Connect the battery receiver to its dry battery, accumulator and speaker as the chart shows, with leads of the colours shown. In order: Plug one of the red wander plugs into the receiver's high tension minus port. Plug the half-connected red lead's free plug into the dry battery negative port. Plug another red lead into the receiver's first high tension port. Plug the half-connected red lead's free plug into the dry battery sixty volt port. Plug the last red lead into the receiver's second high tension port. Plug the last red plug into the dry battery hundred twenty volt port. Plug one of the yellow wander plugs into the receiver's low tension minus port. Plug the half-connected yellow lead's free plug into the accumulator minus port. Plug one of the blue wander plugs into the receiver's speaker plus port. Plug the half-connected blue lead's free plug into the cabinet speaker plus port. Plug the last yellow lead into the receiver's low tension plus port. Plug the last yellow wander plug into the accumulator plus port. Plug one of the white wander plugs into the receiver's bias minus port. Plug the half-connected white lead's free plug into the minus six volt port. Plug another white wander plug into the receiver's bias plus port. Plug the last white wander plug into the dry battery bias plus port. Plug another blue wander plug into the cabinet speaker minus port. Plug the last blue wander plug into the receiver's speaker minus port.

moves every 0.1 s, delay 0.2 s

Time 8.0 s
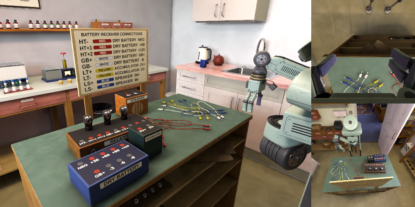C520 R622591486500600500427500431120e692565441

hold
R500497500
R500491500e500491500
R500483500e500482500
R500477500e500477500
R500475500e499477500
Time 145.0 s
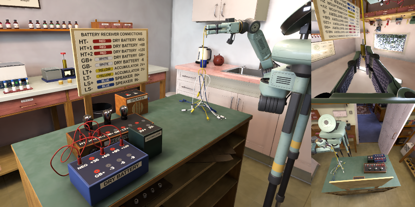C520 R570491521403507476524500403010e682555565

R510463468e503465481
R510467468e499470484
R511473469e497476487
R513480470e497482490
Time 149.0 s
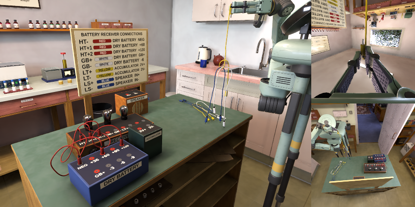C520 R584477486403505476524500403010e680535556

R487499503500500499500
R475498505
R465497507500500499500
R456497509501501498500e481485498
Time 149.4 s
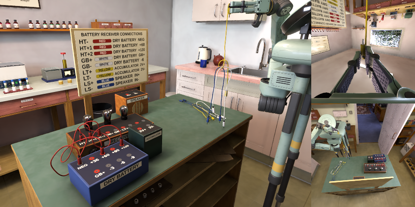C520 R578476487403506476524500403010e677533556

R452497511
R450497511500500499500e463489504
R449496512500500498500e446495511
R449497512500501498500e439500511
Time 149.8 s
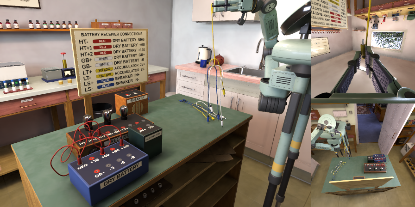C520 R560475491403509476524500403010e665527556

R449497511500501499500e437504508
R449496511500501499500e436507504
R448496512500501498500e434510499
R448497512501501498500e434512494
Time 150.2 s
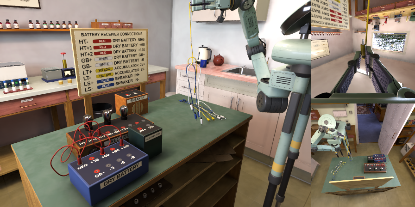C520 R535473497404513476524500403010e637528559

R450498511501500498500e438514490
R455501509500500498500e446514488
R462505508500501498500e456515488
R475513506501501498500e469516494
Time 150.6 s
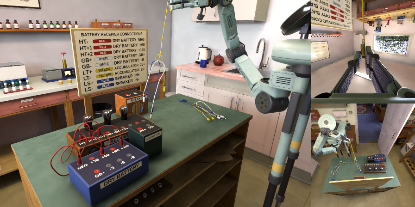C520 R515472501404516476524500403010e610534555

R488520504501501498500e485515502
R498525503500500497500e498514508
R504528501500500496500
R508529500501500496500
